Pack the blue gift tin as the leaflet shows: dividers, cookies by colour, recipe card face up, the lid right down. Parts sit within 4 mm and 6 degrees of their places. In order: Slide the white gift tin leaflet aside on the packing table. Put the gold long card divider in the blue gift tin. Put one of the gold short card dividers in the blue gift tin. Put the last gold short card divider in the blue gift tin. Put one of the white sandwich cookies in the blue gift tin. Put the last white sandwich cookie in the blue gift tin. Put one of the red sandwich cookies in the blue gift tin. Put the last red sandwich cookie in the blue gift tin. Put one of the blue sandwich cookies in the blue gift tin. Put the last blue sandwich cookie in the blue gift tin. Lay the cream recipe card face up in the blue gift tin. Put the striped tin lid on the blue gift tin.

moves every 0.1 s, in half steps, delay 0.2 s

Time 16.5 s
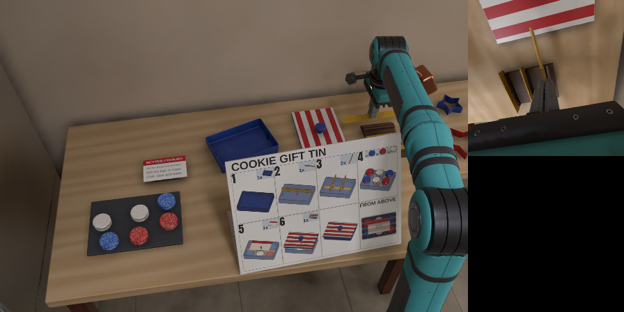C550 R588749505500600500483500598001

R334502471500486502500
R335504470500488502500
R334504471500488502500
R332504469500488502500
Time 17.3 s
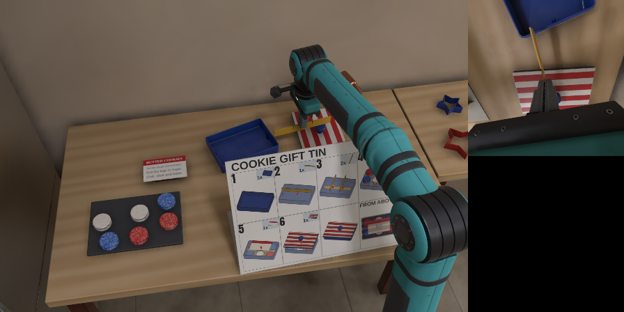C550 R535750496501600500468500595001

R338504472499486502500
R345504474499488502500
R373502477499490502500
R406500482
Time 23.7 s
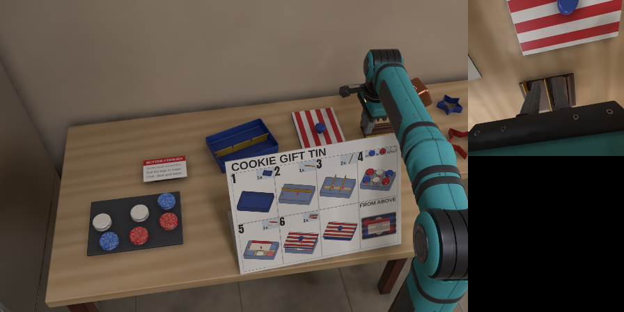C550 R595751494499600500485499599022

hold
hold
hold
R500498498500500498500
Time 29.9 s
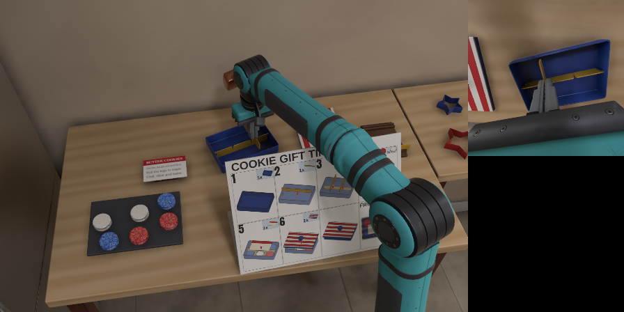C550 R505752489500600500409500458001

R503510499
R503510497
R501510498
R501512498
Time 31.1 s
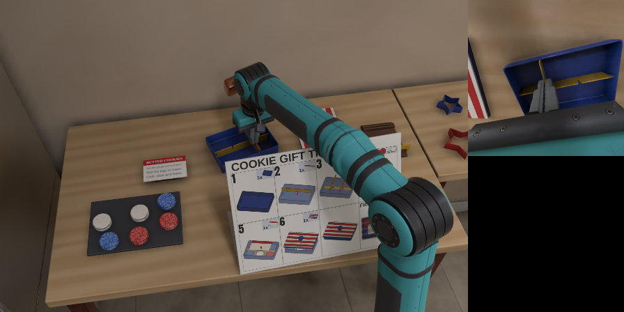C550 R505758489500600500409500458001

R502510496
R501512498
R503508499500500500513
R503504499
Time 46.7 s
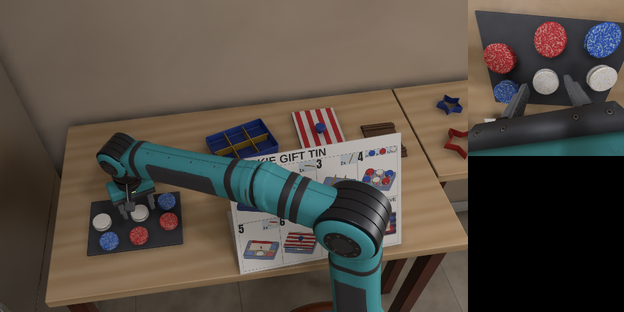C550 R426761430500600500409500458064

hold
hold
hold
hold
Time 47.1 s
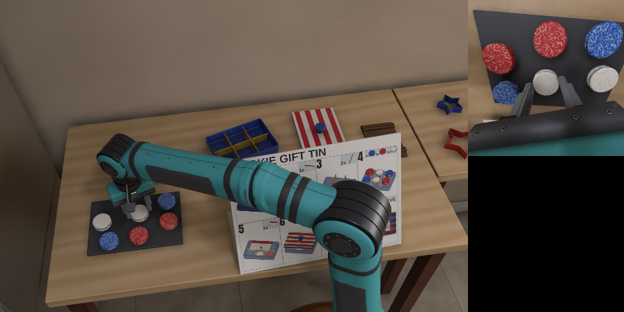C550 R426761430500600500409500458047

hold
R503476499
R507454503
R530436525
R556436550
R586456581
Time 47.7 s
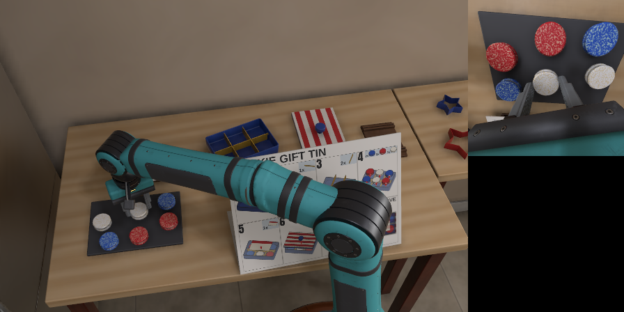C550 R428754432500600500409500458047

R603476601
R614490612
R617498614
R619498614
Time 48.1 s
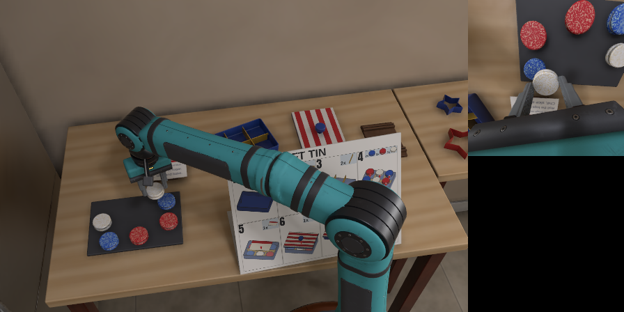C550 R442751446500600499409500458047

R621498615
R620498617
R620500617
R620500617
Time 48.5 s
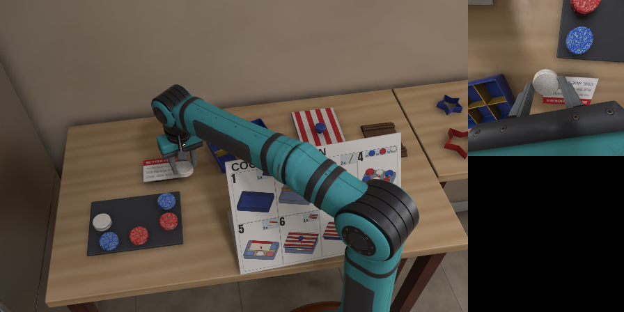C550 R463751467500600499409499458047

R618500616
R617500614
R611500608
R593498589
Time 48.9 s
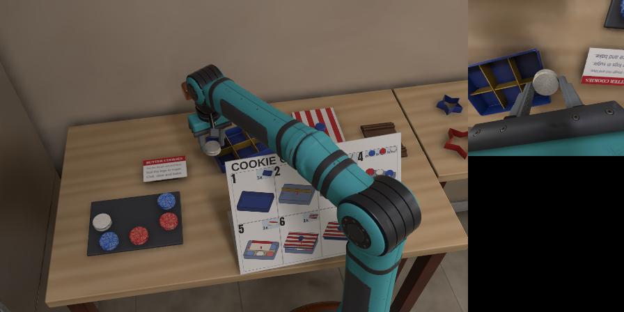C550 R479751483500600499409499458047

R568498567
R542498539
hold
hold
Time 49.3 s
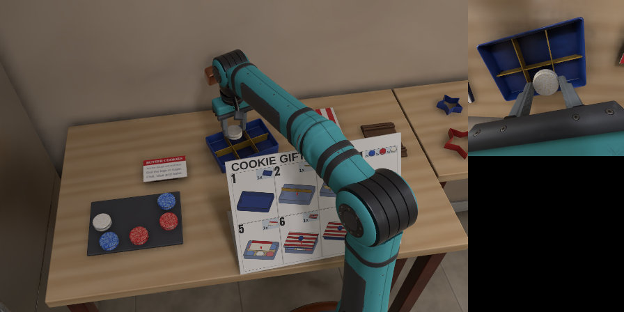C550 R492751496500600499409500458047

hold
hold
R503510499
R503522499
R503528499
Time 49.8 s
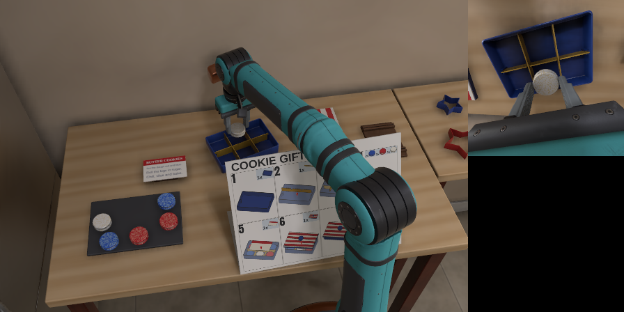C550 R493751497500600500409500458047

R503528499
R503524499
R503522499502500501504
R503514499
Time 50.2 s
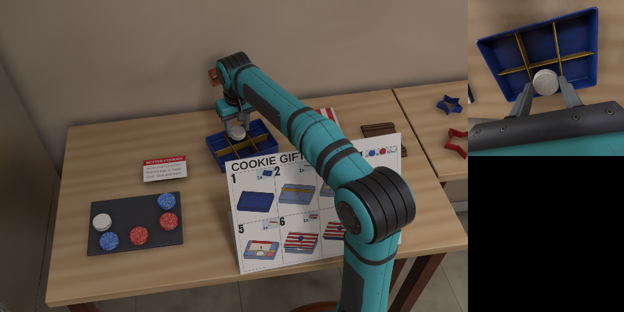C550 R493756497500600500409500458047

hold
hold
R501498498
hold
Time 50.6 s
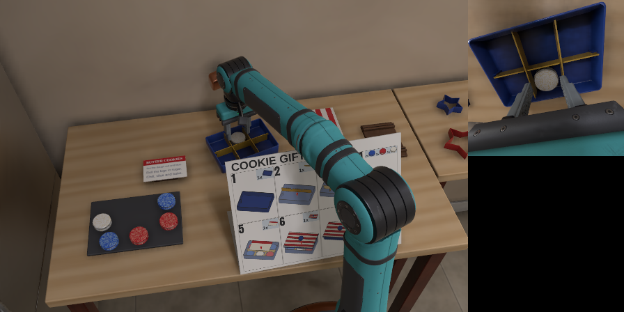C550 R493759497500600500409500458051

hold
R500478496
R493458490
R468446470
R437450445500500500513
R406468422
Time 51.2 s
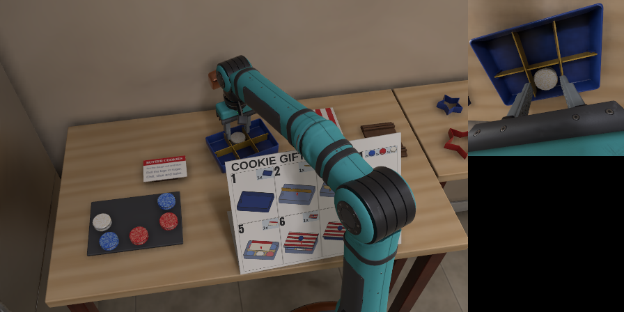C550 R492755497500600500409500458051

R390484408
R382496402
R380500398
R379502398
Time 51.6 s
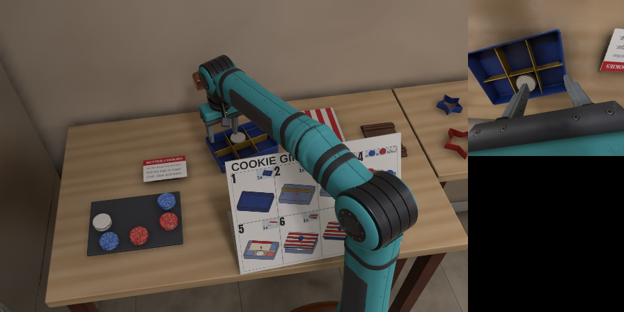C550 R478750485500600501409501458064

R378502397
R378502397
R378502397
R378500397
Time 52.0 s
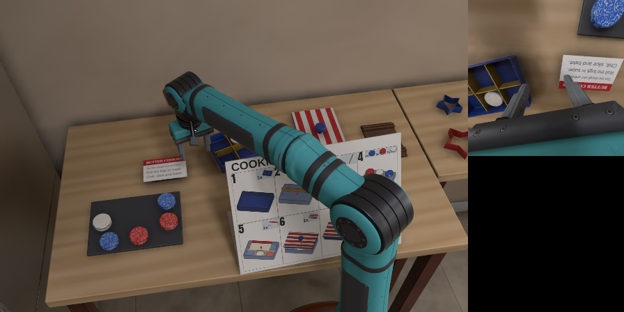C550 R455751467501600501409501458064

R378500397
R378500397
R378502397
R378502397
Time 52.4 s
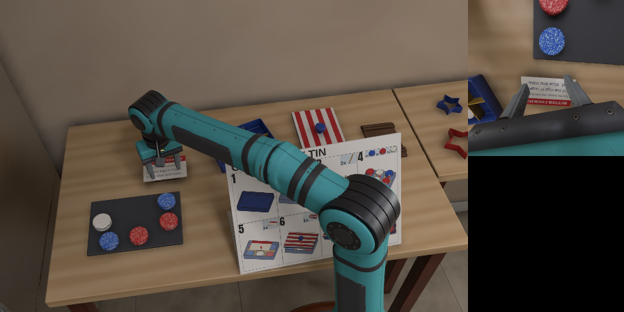C550 R435751450501600501409501458064

R378500397
R381502399
R389500407
R408500422
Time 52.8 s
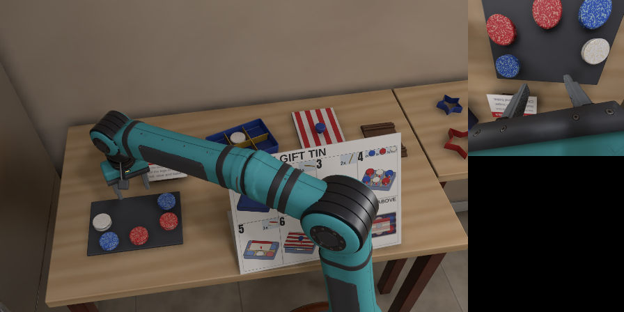C550 R418752436501600501409501458064

R432500442
R461500465
hold
hold
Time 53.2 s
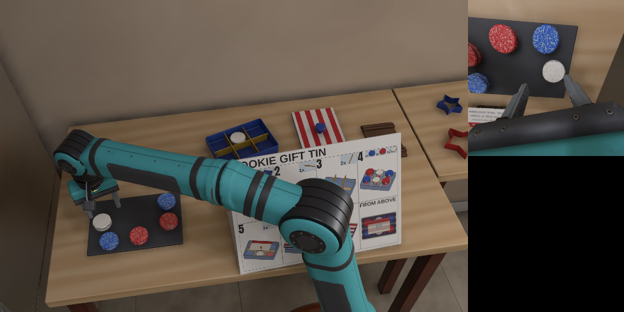C550 R403752424501600501409501458064

hold
hold
R501510498
R501520498
R501532498
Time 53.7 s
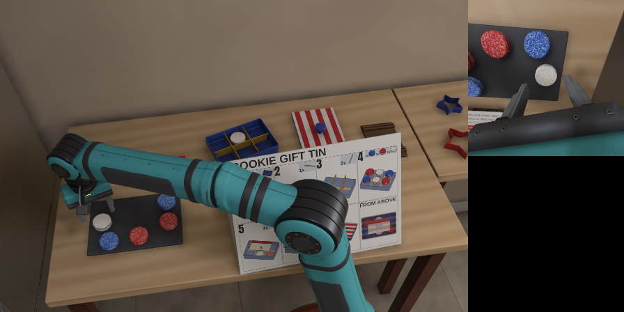C550 R402752423500600500409500458064

R501534498
R501534498
R502530496
hold
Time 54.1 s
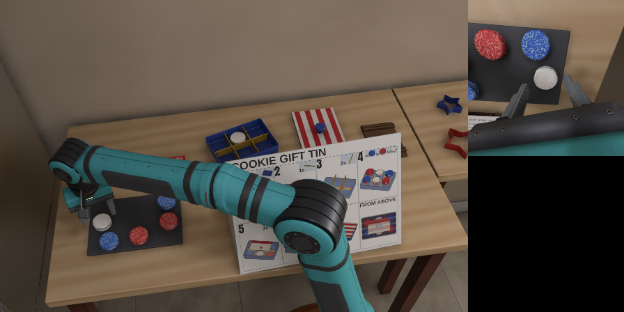C550 R402757423500600500409500458064

hold
R503500499
R503498499499500502480
hold
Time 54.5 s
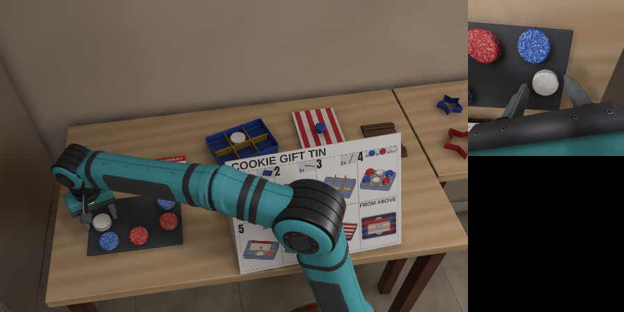C550 R402761423500600500409500458064

hold
hold
hold
hold
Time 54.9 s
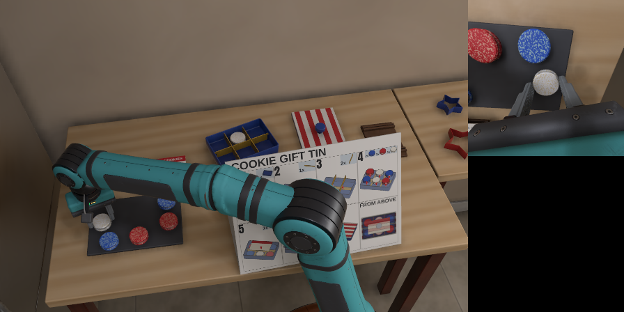C550 R402761423499600500409499458047

R501478498
R506458501
R530438516
R559436534
R594452554
R618472570
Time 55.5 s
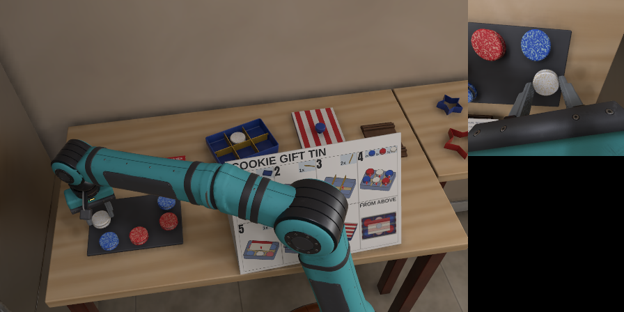C550 R404755424499600500409500458047

R630490577501500498500
R635496580
R637498581
R637498581
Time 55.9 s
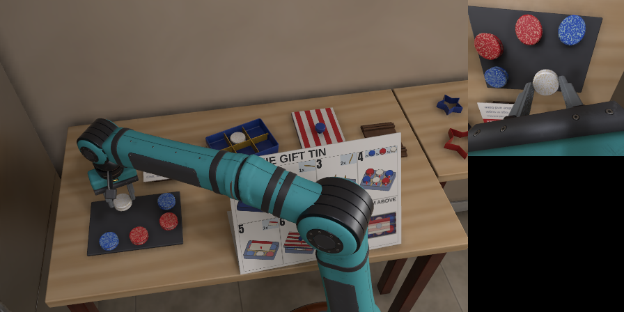C550 R422750435499600499409499458047

R639498582
R637500581
R637498581
R637498581
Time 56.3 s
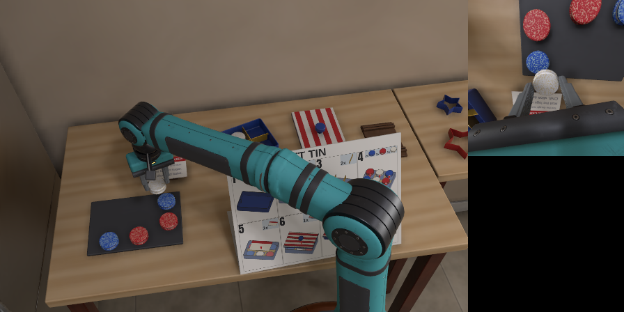C550 R444751449499600499409499458047

R639498582
R639498582
R639498582
R637500581
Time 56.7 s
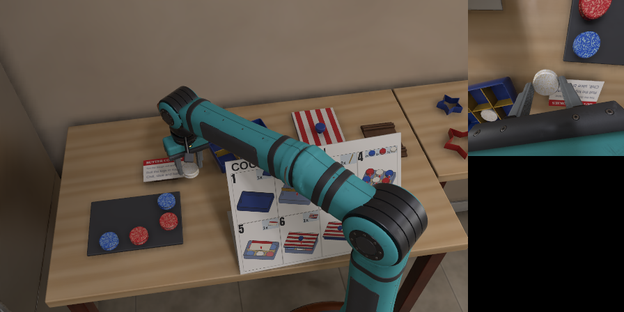C550 R465751462499600499409499458047

R633498579
R624498575
R602498560
R576498546
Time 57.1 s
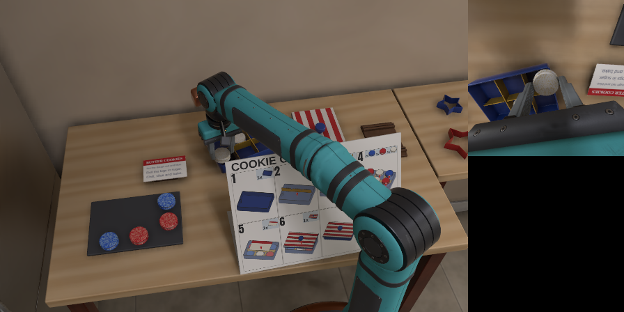C550 R487751475499600500409499458047

R546498525
R523498513
hold
hold
